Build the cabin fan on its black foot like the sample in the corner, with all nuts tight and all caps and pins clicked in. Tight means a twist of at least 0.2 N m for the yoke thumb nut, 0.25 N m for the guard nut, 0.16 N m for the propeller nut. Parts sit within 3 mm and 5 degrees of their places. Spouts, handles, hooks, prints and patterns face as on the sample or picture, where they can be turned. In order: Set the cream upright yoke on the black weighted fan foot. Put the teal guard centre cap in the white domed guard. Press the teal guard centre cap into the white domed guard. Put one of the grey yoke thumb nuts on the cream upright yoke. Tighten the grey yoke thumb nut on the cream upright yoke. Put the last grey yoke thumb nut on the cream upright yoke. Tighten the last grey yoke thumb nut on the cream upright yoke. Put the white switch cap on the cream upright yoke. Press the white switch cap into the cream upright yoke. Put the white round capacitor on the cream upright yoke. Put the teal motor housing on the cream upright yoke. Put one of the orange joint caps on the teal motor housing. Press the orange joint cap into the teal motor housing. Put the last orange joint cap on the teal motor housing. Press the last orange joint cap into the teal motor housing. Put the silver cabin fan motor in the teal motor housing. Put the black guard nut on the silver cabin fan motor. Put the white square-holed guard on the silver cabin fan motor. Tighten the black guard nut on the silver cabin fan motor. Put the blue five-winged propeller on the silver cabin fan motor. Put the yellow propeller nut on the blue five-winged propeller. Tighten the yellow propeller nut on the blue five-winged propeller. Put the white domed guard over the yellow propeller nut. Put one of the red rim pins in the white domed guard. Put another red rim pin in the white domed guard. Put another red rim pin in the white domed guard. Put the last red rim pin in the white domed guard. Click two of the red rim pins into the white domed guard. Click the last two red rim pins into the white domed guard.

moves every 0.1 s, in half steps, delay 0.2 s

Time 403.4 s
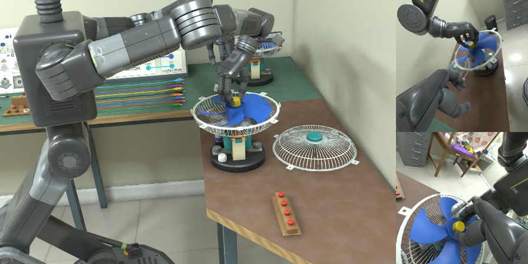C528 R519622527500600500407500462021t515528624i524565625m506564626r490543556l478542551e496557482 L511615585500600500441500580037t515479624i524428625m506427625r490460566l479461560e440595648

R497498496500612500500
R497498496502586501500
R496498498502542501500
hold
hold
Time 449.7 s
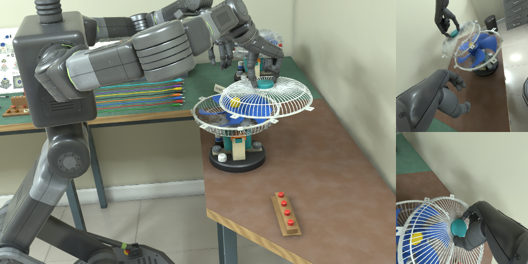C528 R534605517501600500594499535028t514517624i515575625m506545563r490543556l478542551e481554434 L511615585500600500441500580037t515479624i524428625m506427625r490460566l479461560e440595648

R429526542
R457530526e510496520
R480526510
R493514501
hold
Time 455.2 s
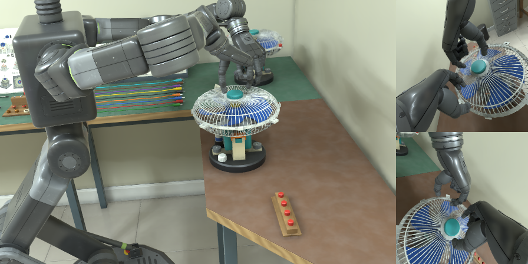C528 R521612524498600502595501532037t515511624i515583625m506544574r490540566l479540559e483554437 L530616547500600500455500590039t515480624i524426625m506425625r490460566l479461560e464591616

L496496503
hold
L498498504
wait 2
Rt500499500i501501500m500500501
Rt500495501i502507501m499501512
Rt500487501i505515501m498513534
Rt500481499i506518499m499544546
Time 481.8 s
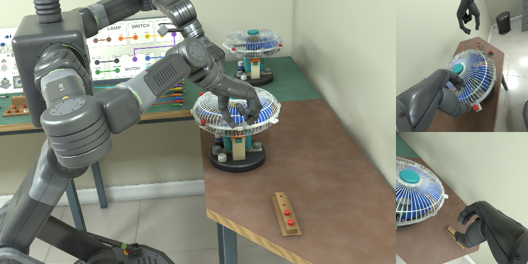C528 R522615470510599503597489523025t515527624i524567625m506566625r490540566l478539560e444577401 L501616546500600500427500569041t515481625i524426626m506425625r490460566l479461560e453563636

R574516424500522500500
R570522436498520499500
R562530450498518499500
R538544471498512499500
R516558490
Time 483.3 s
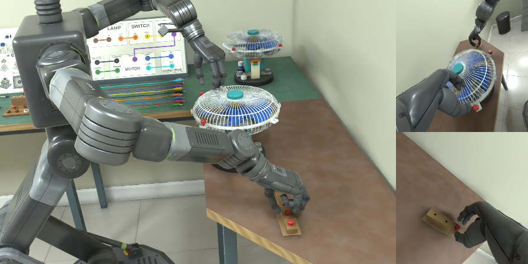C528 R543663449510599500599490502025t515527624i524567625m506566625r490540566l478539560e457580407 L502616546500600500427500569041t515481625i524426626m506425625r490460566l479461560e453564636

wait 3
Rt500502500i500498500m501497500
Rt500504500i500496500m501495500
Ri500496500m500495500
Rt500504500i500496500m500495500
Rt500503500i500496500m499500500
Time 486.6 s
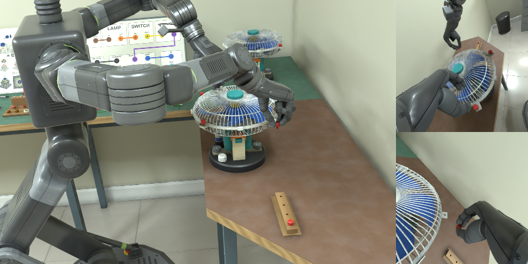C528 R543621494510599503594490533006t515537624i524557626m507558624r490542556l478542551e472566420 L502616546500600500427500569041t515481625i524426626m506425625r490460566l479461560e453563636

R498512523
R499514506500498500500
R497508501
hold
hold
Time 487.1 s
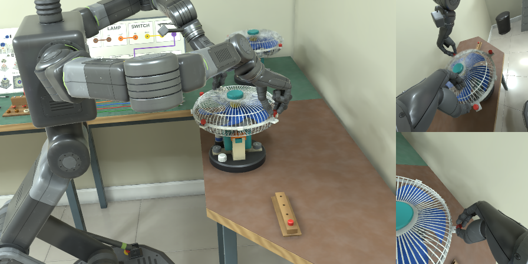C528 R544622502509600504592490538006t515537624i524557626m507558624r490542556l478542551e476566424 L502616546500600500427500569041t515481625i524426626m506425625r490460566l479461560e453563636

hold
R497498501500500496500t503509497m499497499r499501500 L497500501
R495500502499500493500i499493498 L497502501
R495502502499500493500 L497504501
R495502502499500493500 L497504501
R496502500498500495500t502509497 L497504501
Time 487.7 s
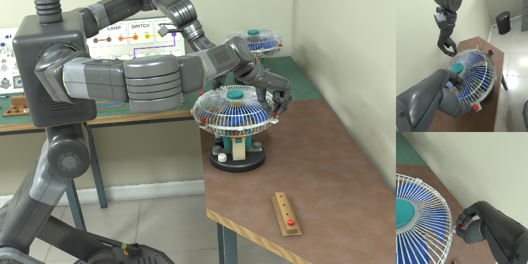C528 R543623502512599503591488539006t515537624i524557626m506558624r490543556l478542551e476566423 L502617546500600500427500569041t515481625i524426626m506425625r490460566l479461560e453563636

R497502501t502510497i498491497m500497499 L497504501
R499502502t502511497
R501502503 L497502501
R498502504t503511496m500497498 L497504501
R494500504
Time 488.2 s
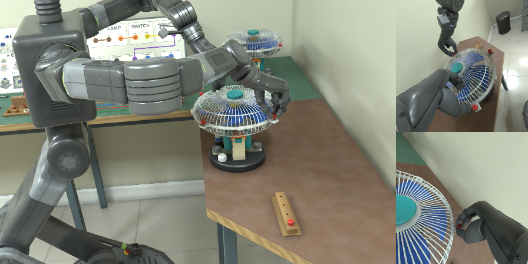C528 R543624502515599503591486539005t515537624i525557626m506557624r489543556l478542551e476567423 L501618546500600500427501569040t515481625i523426625m506425625r490460566l479461560e453564636

R493500501t503512496i497491497m500496498
R495500497t503510497i497492497m500497499 L498504504
R499502497t503509497 L498506504i501498500
R502502496
R501504498t503511497i498491497e501496503 L496508503
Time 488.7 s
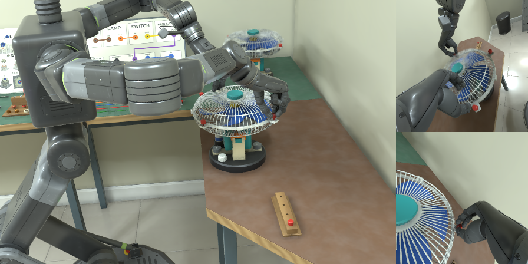C528 R543624502515599503591485539005t515537624i524557626m506557624r489543556l478542551e475567423 L502618546501600499428501569040t515481625i523427625m506425625r490460566l479461560e453564636

R500506500t503513496i498490497m500497499 L497510501501500503500
R499506502t503515495i498489496m500496498 L497512501
R500508500t503514495 L496514503i500498501
R500510500 L496516503
R500510500m500496499 L496518503
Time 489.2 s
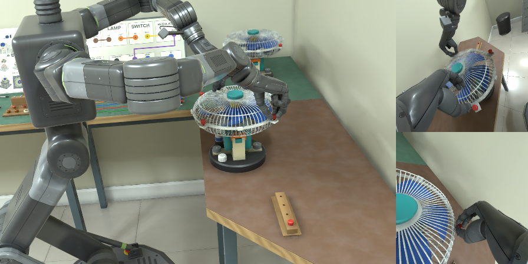C528 R543625502515599503591485539004t515537624i524557626m506557624r489543556l478542551e476567423 L502618546501600499427502569040t515481625i524427625m506425625r490460566l479461560e453565636

R502510501
L498516504i501497501
R500506500 L498510504
R500500500 L498502504
hold
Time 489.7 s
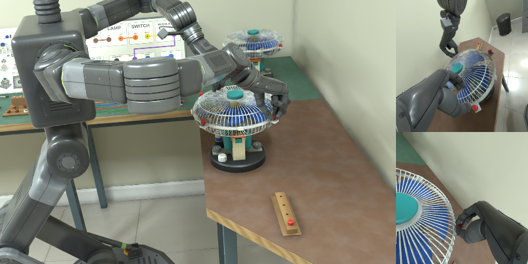C528 R543625502515599503591485539004t515538624i525557626m506557624r489543556l478542551e476567423 L502618546501600498427502569040t515481625i524426625m506425625r490460566l479461560e453565636

L497502501i500498501
hold
hold
hold
R497498501t502507498i498494498m500498499 L499492502502498501500
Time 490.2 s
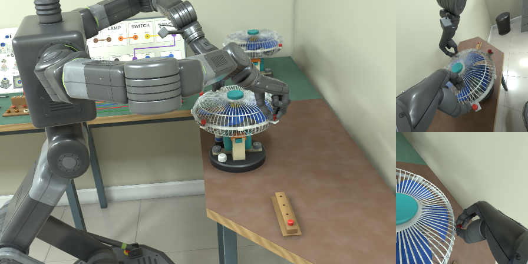C528 R543625502515599503591485539004t515537624i525557626m506557624r489543556l478542551e476567423 L501618546500600499427501569041t515481625i524425626m506425625r490460566l479461560e453564636

Rt500499500i500499500m500499500 L498480499502496501500
Ri500501500m500501500 L498480499i501500500
Rt500499500i500502500m500502500 L497490501500498500500i500502499
R496496503t500499500i500502500m500503500 L497496501
Rt500498500i500503500m500503500 L495494496500496500500
R499484502t500492500i500510499m500509500r500498503l500499503 L491482472500478500500e515470467
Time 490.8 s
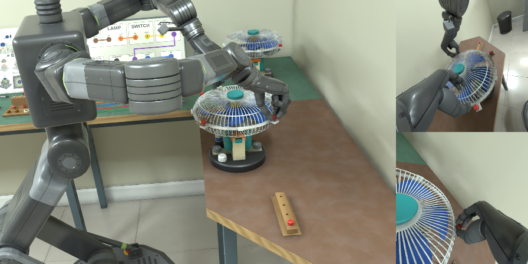C528 R543625502515599503591486539008t514535624i525559626m506558624r489543556l478542551e476567423 L502615546500600500426500567041t515481625i524425626m506425625r490460566l479461560e453563635

R498472499t501493500i499508499m500507501r501497504 L486468440500458500500e530450437
R498460495501502498500r500498506l501498506 L479472413500442500500e544442399
R498460486501504498500i499501500r500500504 L475486398501434498500
R498478462500506500500t500499500i500499500r500500503l500500503 L477506403501436498500
R500504436501510503500i500499500r500500502l500500502 L482520421498444499500
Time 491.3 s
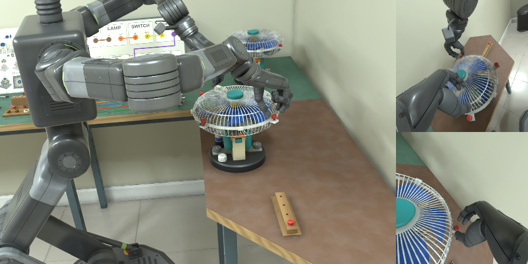C528 R543619502515599503591485538024t515528624i524568625m506567625r490540562l478540556e474565422 L498610532499600500408500540040t515481625i524426625m506425625r490460566l479461560e460552616

R500528416501512503500r500500502 L490528455498464499500e525518428
R499542409499514502500r500500502 L493526486500482500500e519536469
R499550409499516502500r500500502l501500501 L496516503e511530490
R499554409501516503500
R500558407502516501500
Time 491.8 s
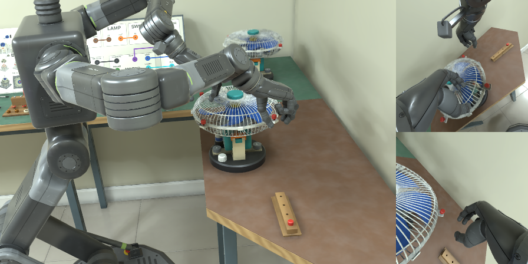C528 R543624482514599502595486528024t515527624i524567625m506567625r490540565l478539559e463571412 L495616518500600500400500506040t515481625i524426625m506425625r490460566l479461560e466555599

R500562407500514500500
R499564409499514502500
R500566411501516503500 L497498501
R500568416502516501500
R499572422500516500500
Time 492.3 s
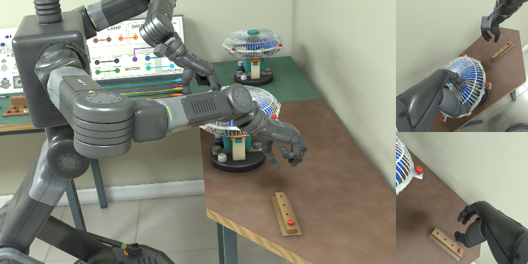C528 R543641457512599501598488515024t515527624i524567625m506567625r490540566l479539559e452577405 L495616518500600500400500506040t515481625i524426625m506425625r490460566l479461560e466555599

R500572436499514502500
R500568453499512502500
R500552478
R498536495
R499516502
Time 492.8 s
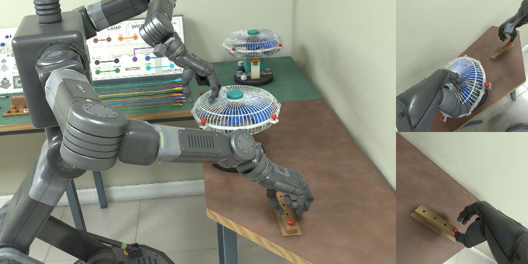C528 R543660440510599500599490502024t515527624i524567625m506567625r490540566l479539559e452580405 L495616518500600500400500506040t515481625i524426625m506425625r490460566l479461560e466555599

hold
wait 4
R499496502
L499500502
hold
hold
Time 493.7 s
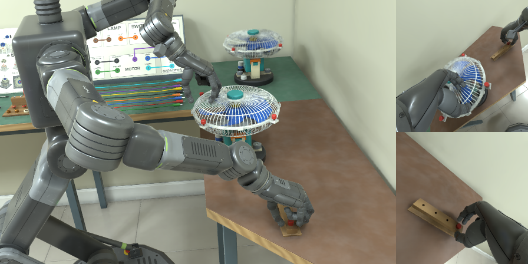C528 R543663440511599500599489502024t515527624i524567625m506567625r490540566l479539559e453581405 L495616518500600500400500506040t515481625i524426625m506425625r490460566l479461560e466556599

L497498501
hold
Rt500504500i500496500m501495500
R498498504502500501500
Rt500504500i500495500m500495500
Rt500503500i500495500m500495500
Rt500503500i500495500m500495500
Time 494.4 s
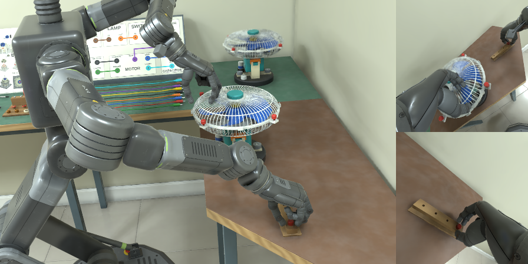C528 R543663440510599501599490502016t515531624i524563625m507562625r490540566l479539559e453581405 L495617518500600500400500506040t515481625i524426625m506425625r490460566l479461560e466556599

Rt500503500i500495500m500495500
Rt500504500i500495500m500495500
Rt500504500i500499500m500499500
R496500503t500503499i499498499m500498499
Rt501507497i499496498m499496497r500500498l500500498
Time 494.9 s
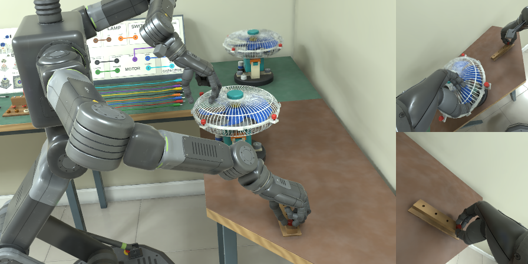C528 R543663440510599501599490502008t515534625i524557626m507556626r490540566l479539559e453581405 L495616518500600500400500506040t515481625i524426625m506425625r490460566l479461560e466556599

Rt501511496i498493497m499493496r500500497
R497498501r500500497l501500497
Rm500495498r500500497
R497496501r500500497l501501498
R497486501r500500497l500500498
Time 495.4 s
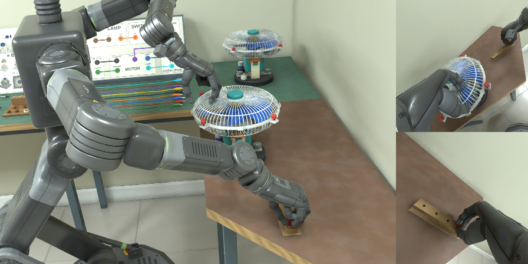C528 R543664440510599501599490502006t515536624i524557625m506555624r490540562l479539556e453581405 L495617518500600500400500506040t515481625i524426625m506425625r490460566l479461560e466556599

R498472504t501511497r500500497l500500498
R506456516500504500500
R513444533501506498500r500501497l500501498
R522438557500508500500
R527436575500512500500
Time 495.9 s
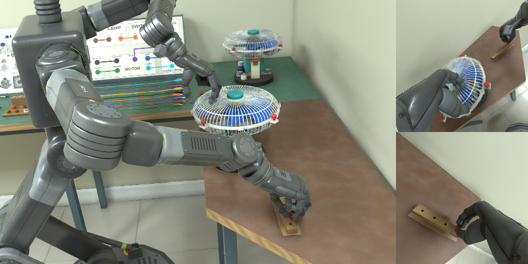C528 R544656443511599501599489500005t515536624i524557625m506555625r490540559l479540553e453580405 L495616518500600500400500506040t515481625i524426625m506425625r490460566l479461560e466556599

R529436589500512500500r500501499l500501499 L499498502
R526436590498512499500e562478543
R520440594498512499500e562474547
R516440596500512500500r499501499e561474553
R513444595500512500500e559478557
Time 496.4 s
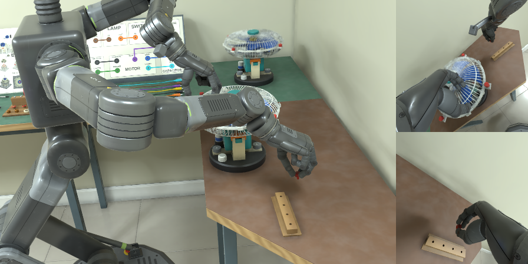C528 R552640465511599499599489489005t515536624i524557625m506555625r490542557l478541552e467575414 L495616518500600500400500506040t515481625i524426625m506425625r490460566l479461560e466556599

R510442596500512500500e555472561
R505448597500512500500e554472568
R503448601500510500500
R499450601500510500500
R494452601500512500500
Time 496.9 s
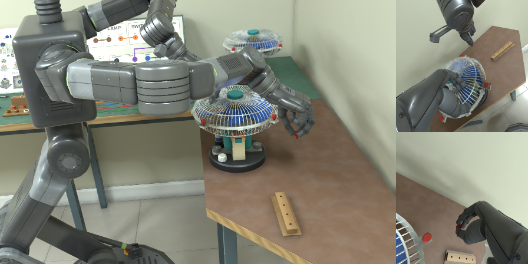C528 R555626490510599498597489479005t515536624i524557625m506555625r490542556l478542551e482568431 L495616518500600500400500506040t515481625i524426625m506425625r490460566l479461560e466556599

R490454601500512500500
R486456604500512500500
R482460602500512500500
R479464605500512500500
R473472604500512500500
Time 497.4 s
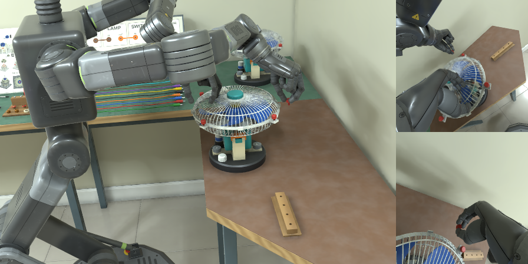C528 R554615516510599497594490468005t515536624i524557625m506555625r490542556l478542551e493562453 L495616518500600500400500506040t515481625i524426625m506425625r490460566l479461560e466556598

R468480604500512500500
R462492604500512500500
R460508598498510499500
R463530578500510500500
R472548553500508500500
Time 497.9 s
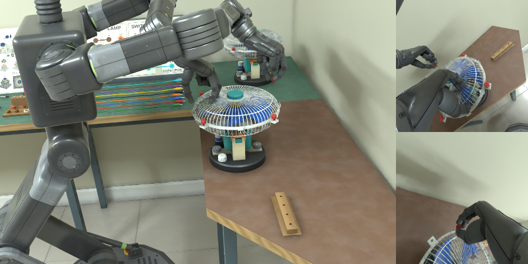C528 R547612543509599496590490458005t515536624i524557625m506555625r490542556l478542551e496560480 L495616518500600500400500506040t515481625i524426625m506425625r490460566l479461560e466556598

R485546526501506498500
R494534508501504498500
R498516499
hold
hold
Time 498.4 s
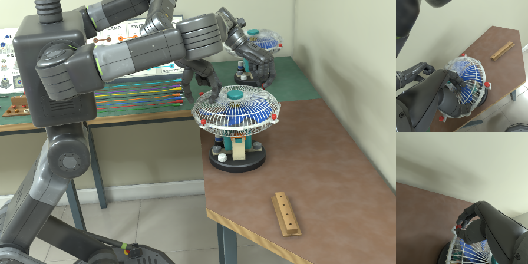C528 R543622551510599496588490454005t515536624i524557625m506555625r490542556l478542551e497565488 L495616518500600500400500506040t515481625i524426625m506425625r490460566l479461560e467556598

hold
R497500501501500503500t501513495i499492497l500500499 L497500501e503512504
R496502500502500505500t501514495 L497502501e505522503
R496504500502500505500 L497504501e505522503
R497502501503500504500m500494498r500501500 L497502501e505520504
R497504501 L497504501
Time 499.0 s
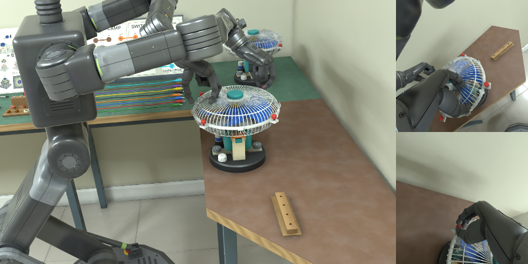C528 R543623551507600497588492454005t515536624i524557625m506555625r490542556l478542551e497565488 L495617518500600500400500506040t515481625i524426625m506425625r490460566l479461560e467559599

R498504499 L497504501
R498504499
R500502500 L497504501
R499502502 Lm500499501
R498502504
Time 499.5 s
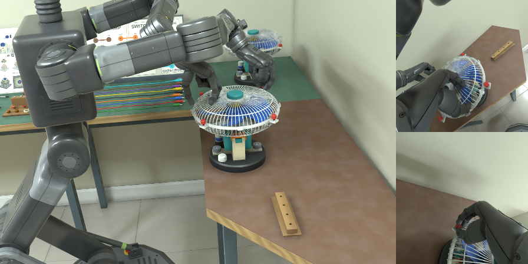C528 R543624551506600498588494454005t515536624i524557625m507555625r490543556l478542551e497566488 L495618518500600500400500506040t515481625i524426625m506426624r490460566l479461560e468560599

R496502503 L497504501499500502500m501499502
R493504501
R495504497 L496506500e502510501
R497504496 L496508500m500498502e504522500
R499506497 L496510500m500497502e505528503
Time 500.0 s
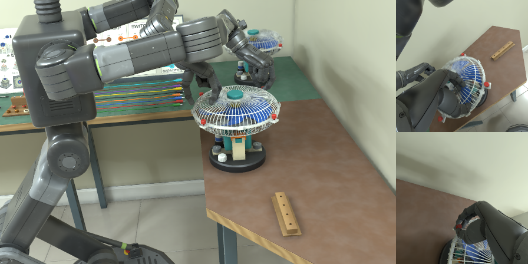C528 R542624551506600498588493454005t515536624i524557625m507555625r490543556l478542551e497566488 L495618518501600500400501506040t515481625i524426625m506427625r490460566l479461560e468561599

R500508500 Le504526502
R500510500 L496514500
R499510502 L496516500m500496502
R499510502 L496518500
R500514500t503513496m499494497 Lm501495503
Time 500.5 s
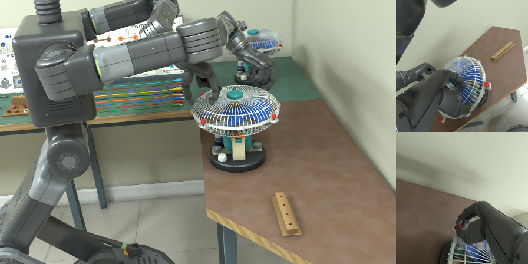C528 R543625551506600498588493454005t514536624i524556625m507555625r490543556l478542551e497567488 L495618518502600500400502506039t515481625i524426625m506427624r490460566l479461560e468565599

L496518500
R500510500 Lm501494503
R500506500 L496510500
R500502500 L497504501
L498502499m500494503
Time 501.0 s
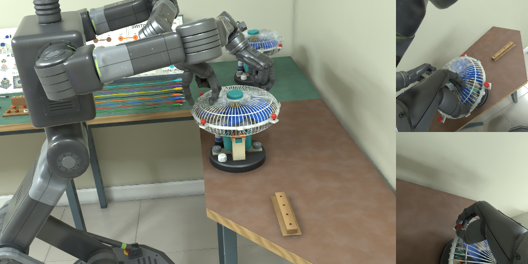C528 R543625551507600498588493454004t515536624i524556625m506555625r490543556l478542551e497567488 L495618518502600500400502506040t515481625i524426625m506427624r490460566l479461560e468565599

R500502500
hold
Rt503514495
Rm500495498
R498500499t501507498i499496499m500497499 L497500501498498504500t500498499m500500501
R497498501t499500500i500499500m500499500 L499488502496496505500t500493499i500502500m500503499l500500499
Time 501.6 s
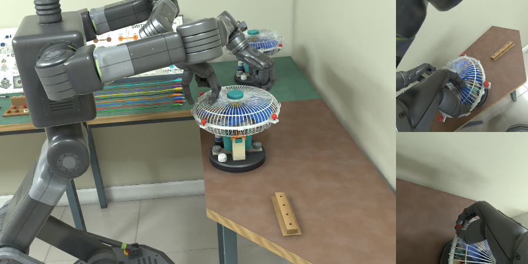C528 R543625551506600498588493454004t515536624i524556625m506555625r490543556l478542551e497567488 L495617518501600500400501506041t515481625i524426625m506425626r490460566l479461560e468565599

Rt500499500i500501500m500501500 L499482502t500488498i499505499m500506498r500500497l501500497
Rt500498500i500501500m500502500 Lt501485497i499507499m500509497
Rt500498500i500502500m500503500 Lt501487497i499507499m500507498r500500497l501499497
Rt500498500i500503500m500503500 Lt499508502i501498501m500497501r500500502l500500502
R497490501t500492500i500509500m500512500r500498503l501499503 Lm500495502r500500502l500500502
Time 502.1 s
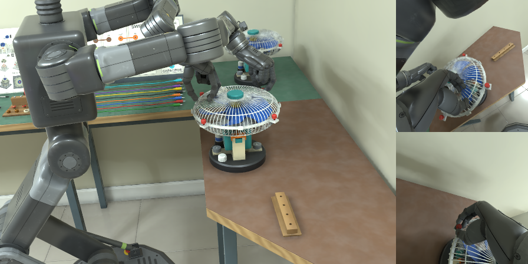C528 R543625551506600498588494454009t515533624i525559625m506557625r490543556l478542551e497567488 L495615518499600498400499504017t516465622i523433624m506434623r490460563l479461557e468564600

R497478501t500490500i499512500m500514500r500499503l500499503
R498458495505502504500m500510500r500498506l501498506 L499484511492490507500r500500502l500500501
R499438484515508511500r500500504l500499503 L499460526476472522500
R502426463526516519500r500500504 L499444548462458533500
R507424435539522530500r500500502l500500502 L500442566455450539500
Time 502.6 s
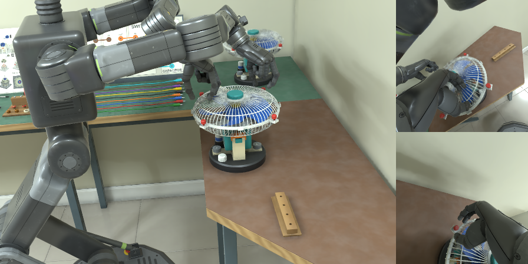C528 R543617550503600502587499451033t514523624i524571625m506571625r490541562l478539556e497563485 L495612520492599491400492496033t514477625i524429625m506429625r490460566l479461559e468564603

R510428409547528536500r500500502 L499448577454446540500
R508438393550530539500r500500502 L496458582454446540500e463530593
R507454386552530540500l501500502 L494474588454446540500e455540596
R506470384550528539500r500499501e470528382 L492494591454448540500e442552599
R507492382550528539500r500499501e465536386 L492522587452448541500
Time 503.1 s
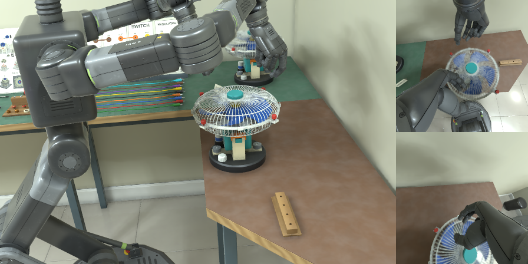C528 R544600528480587545567546442034t514523624i524571625m506571625r490541565l478539558e494563456 L495599538475579444422449464033t514477625i524429625m506429625r490460566l479461559e460572627

R506514384551530537500 L492546578452446541500
R503552395550530539500 L491572560454448540500
R504578413550530539500 L493584543454448540500
R500598438548528538500 L492588527454448540500
R499612460549528537500 L491590518455448539500
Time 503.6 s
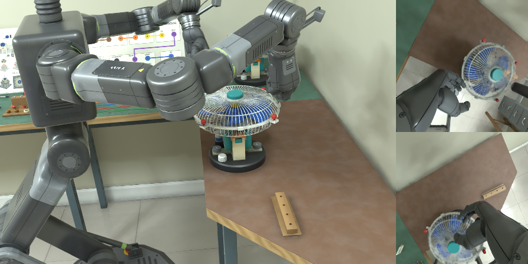C528 R545607501474547584530587461034t514523624i524571625m506571625r490540566l479539559e483577430 L494611555488539409467412466033t514477625i524429625m506429625r490460566l479461559e442593647

R496598485543524531500 L492576507462456533500
R494574504531520524500 L494556495473468525500
R493540519516512512500 L498530481485482513500
R492516527506504505500 L501514474493492506500
R492500525 L501502479
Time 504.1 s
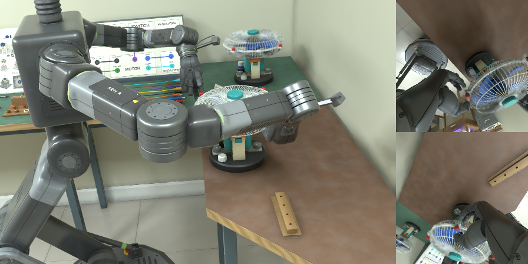C528 R544628498485511598502599489034t514523624i524571625m506571625r490540566l479539559e477592425 L494628555515511402501401489033t514477625i524429625m506429625r490460566l479461559e430608651

L501498489
hold
hold
hold
R497498501499500497500t501504500i500495500m500495500 L497500501500502500500t501494500i500505500m500505500
hold
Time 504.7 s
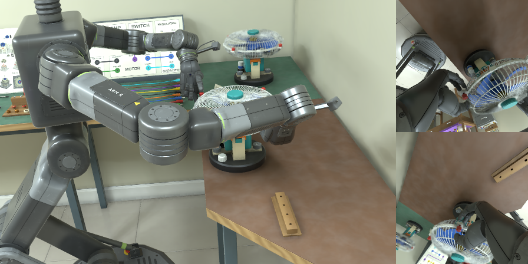C528 R544628501485510598502599490034t514523624i524571625m506571625r490540566l479539559e477593425 L495628551516510402502401490033t514477625i524429625m506429625r490460566l479461559e431609650

R496498503i500495500m500495500 L500500500t500494500i500505500m500505500
R496498503t500503500i500495500m500495500 Lt500495500i500505500m500505500
Ri500495500m500495500 Lt500500499i500505500m500505500
Rt500503500i500495500m500495500 Lt500501500i500505500m500505500
Rt500503500i500495500m500495500 Li500506500m500501500
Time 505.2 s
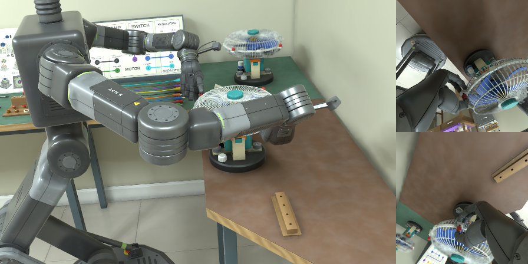C528 R544628501485511598503599489021t515528624i524563625m506563625r490540566l479539559e477593425 L495628551515511402502401490020t515472625i524436626m506437625r490460566l479461559e432609649

R495498502501500503500t500499500i499500500m500494500 L500498500499500497500t500499500i500507500m500499500
Rt501511497i499494498m500494497r500500499l500500499 Li500507499
R494496504501500503500t503530489i498486494m499487493r500500497l500500498 L501494498502500496500i499509499
Rt506545477i497478490m498479488l501500497 L501494498t501492498i499506498m500503499r500500499
Rt507546473i496475488m498476486r500500497 Lt502475492i497513494m500511495r500500498l500500498
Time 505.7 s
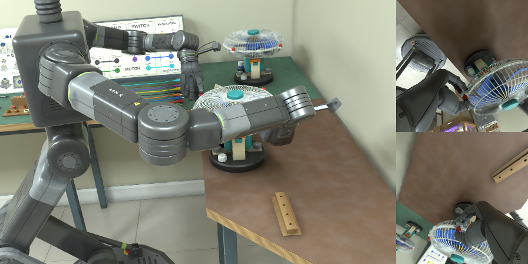C528 R544629501485511598501599489015t515530624i524560625m507561625r490540565l478539558e477593425 L495629552515511402502401489021t515474625i524440627m506437626r490460566l479461559e432609649

Ri493474488m497475486r500500497l501501498 Lt505459482i495522490m499519491r500500497
Rt505542474r500500497l501500498 L501496498t508449471i494530485m498523487r500500497l501500497
R495496502i495473487r500500497l500500498 Lt507453472i497530485r500500497l501499497
Ri494474487r500500497l500500498 Li499530484r500500497
R494494504 L500494500498500499500i496528485r500500497l500500498
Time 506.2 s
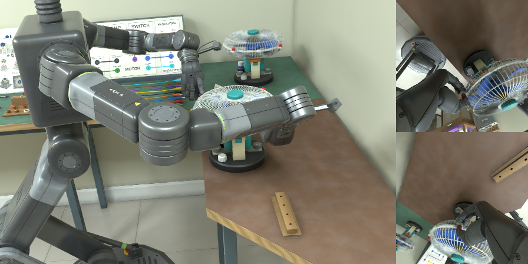C528 R544629501485511598501599489009t516535623i525559625m507559624r490540560l479540555e477593425 L495629551515512402501401488009t515467624i522442626m507442624r491460563l479461556e432609649

Rr500501498l500501498 Lr500500497l500500498
Ll500500498
Lr500499498l500499498
Rr500501499l500501499
Rt503524490i497486495m499487494 L500494500t503475490i498515494m498511495
R496496503t500499500i500499500m500499500r500500501l500500501 L499496502t500501500i500501500m500501500r500501501l500501501
R496498503500500500500i500501500m500501500r500499501l500499501 L497498501501502498500i500499500m500499500
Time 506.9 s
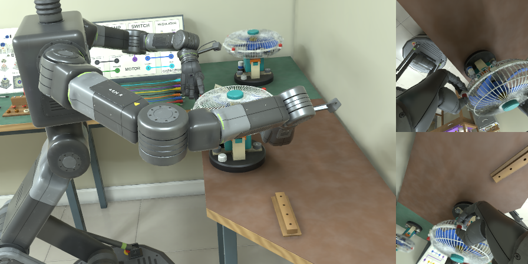C528 R543629501485511598501599489009t516535623i524559625m507559625r490542557l478541551e477593425 L495629552515512402502401488010t515467624i523442626m507442624r491459558l479459552e432609649

Rt500499500i500501500m500501500 Lt500501500i499498500m500499500
Rt500499499i500502499m500502499 L497496501500500500500t500501499i500498499m500498499
R497498501t500498500i500502500m500502500 Lt500502499i500498499m500498499
Rt499492500i500509500m500509500r500500502l500500502 Lt500507500i500491499m500491500r500500502l500500502
Rt499489501i499511500m500510500r500500504l500500503 Lt500510501i500485500m500484501r500500504l500500503
